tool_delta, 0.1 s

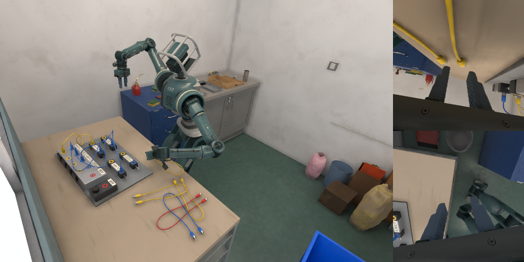R -487 553 1458, -2 100 -2, 42 2 91, 40. L -201 780 982, -41 58 70, -86 1 -51, 29. Base. Camera 817, 4 52 85, 100 -8 0

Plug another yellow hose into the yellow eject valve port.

L499500505497500498500 B500500500
